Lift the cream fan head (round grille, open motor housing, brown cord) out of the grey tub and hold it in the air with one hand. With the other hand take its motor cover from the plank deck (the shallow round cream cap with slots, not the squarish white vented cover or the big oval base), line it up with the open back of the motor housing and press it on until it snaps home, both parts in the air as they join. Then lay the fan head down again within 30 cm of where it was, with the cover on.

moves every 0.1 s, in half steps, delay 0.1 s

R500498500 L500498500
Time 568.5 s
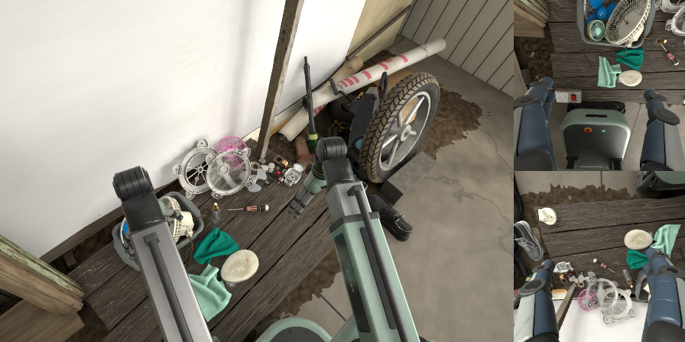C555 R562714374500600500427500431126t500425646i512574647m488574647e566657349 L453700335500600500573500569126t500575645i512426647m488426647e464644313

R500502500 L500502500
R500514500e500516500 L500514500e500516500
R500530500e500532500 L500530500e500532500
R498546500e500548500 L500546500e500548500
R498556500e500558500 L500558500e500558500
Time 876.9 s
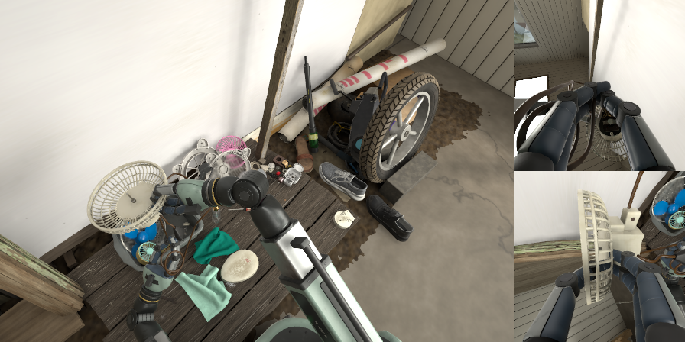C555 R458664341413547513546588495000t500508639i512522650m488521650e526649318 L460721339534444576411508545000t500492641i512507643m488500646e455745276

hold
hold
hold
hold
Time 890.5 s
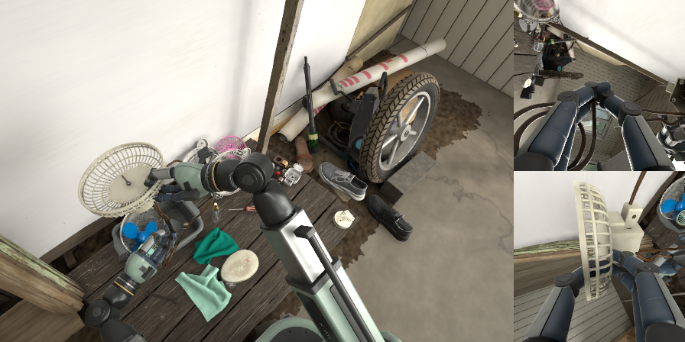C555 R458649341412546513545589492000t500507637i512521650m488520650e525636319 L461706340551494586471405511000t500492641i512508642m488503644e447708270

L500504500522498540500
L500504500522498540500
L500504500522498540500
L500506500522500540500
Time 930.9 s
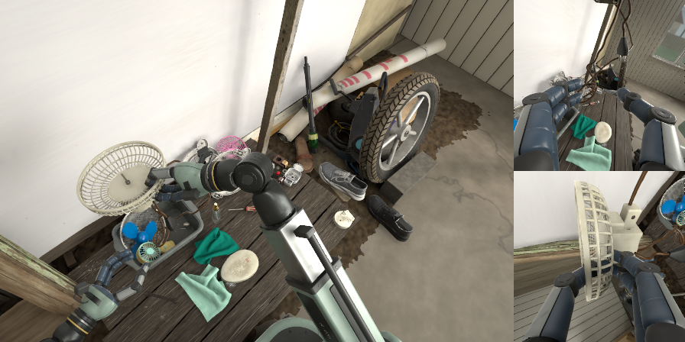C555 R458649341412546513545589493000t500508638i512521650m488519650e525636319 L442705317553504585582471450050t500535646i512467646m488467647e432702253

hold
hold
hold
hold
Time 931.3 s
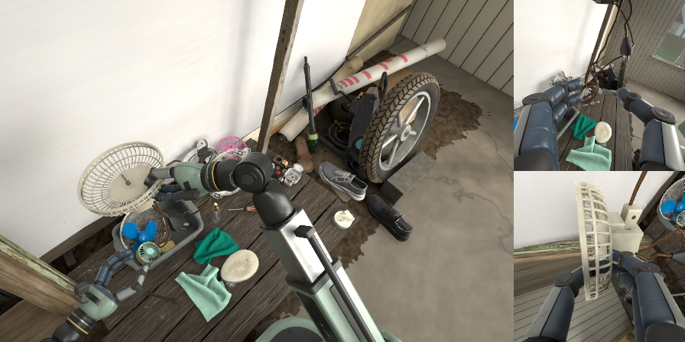C555 R458649341412546513545589493000t500507638i512520650m488519650e525636319 L442705317553504585582471450050t500535646i512467646m488467647e432702253

hold
hold
hold
hold
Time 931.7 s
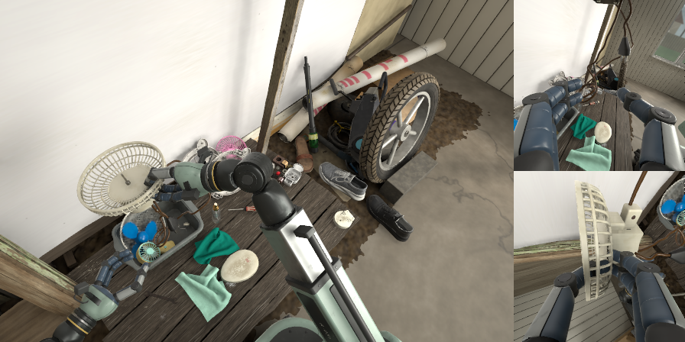C555 R458649341412546513545589493000t500507638i512520650m488519650e525636319 L442705317553504585582471450050t500535646i512467646m488467647e432702253

hold
hold
hold
hold
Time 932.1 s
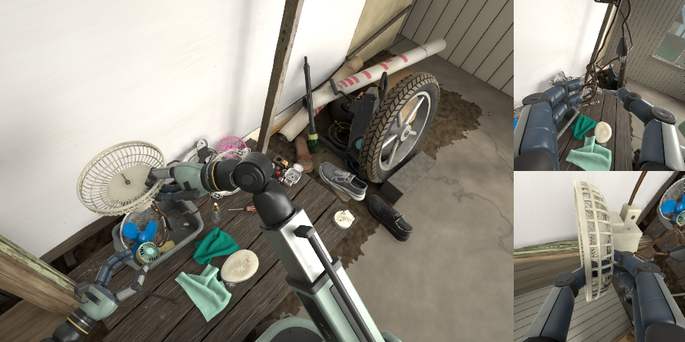C555 R458649341412546513545589493000t500507638i512520650m488519650e525636319 L442705317553504585582471450050t500535646i512467646m488467647e432702253

hold
hold
hold
hold
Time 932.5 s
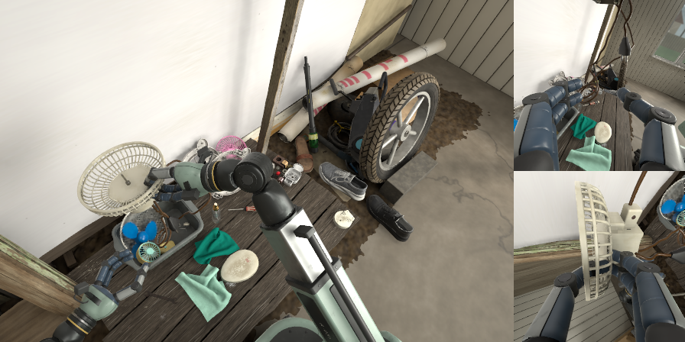C555 R458649341412546513545589493000t500507638i512520650m488519650e525636319 L442705317553504585582471450050t500535646i512467646m488467647e432702253

hold
hold
hold
hold
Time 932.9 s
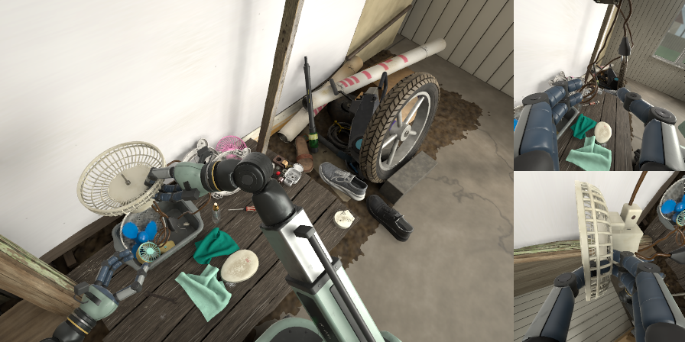C555 R458649341412546513545589493000t500507638i512521650m488519650e525636319 L442705317553504585582471450050t500535646i512467646m488467647e432702253

hold
hold
hold
hold
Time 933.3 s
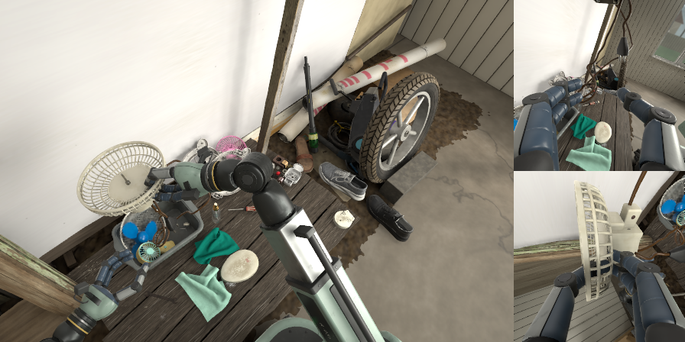C555 R458649341412546513545589493000t500507638i512520650m488519650e525636319 L442705317553504585582471450050t500535646i512467646m488467647e432702253

hold
hold
hold
hold
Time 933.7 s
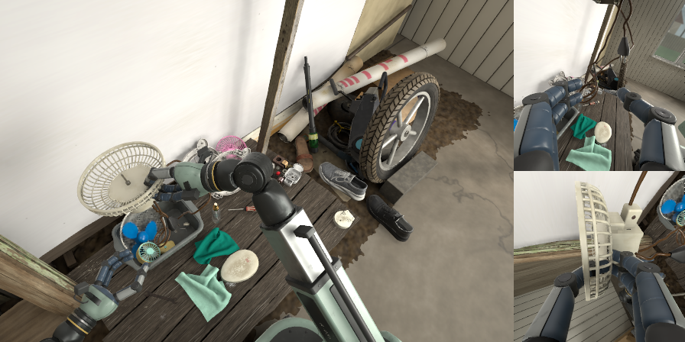C555 R458649341412546513545589493000t500507638i512520650m488519650e525636319 L442705317553504585582471450050t500535646i512467646m488467647e432702253

hold
hold
hold
hold
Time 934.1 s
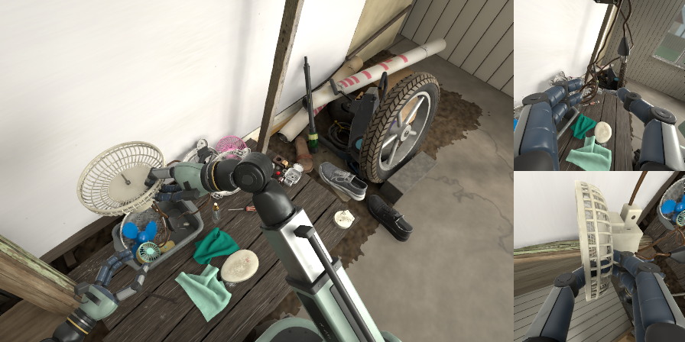C555 R458649341412546513545589493000t500508638i512521650m488519650e525636319 L442705317553504585582471450050t500535646i512467646m488467647e432702253

hold
hold
hold
hold
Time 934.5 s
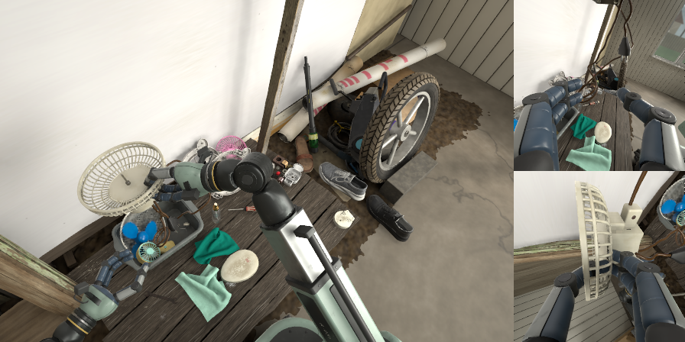C555 R458649341412546513545589493000t500507638i512520650m488519650e525636319 L442705317553504585582471450050t500535646i512467646m488467647e432702253

hold
hold
hold
hold
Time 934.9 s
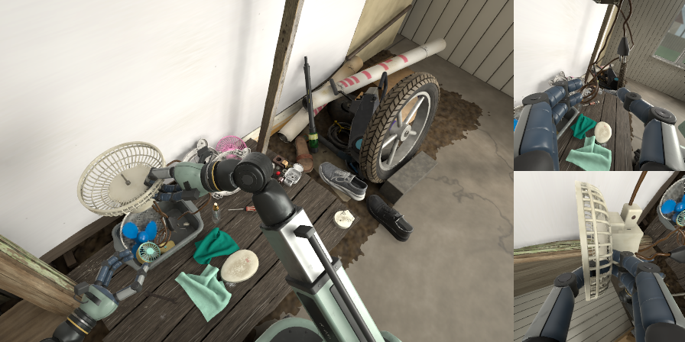C555 R458649341412546513545589493000t500507638i512520650m488519650e525636319 L442705317553504585582471450050t500535646i512467646m488467647e432702253

hold
hold
hold
hold
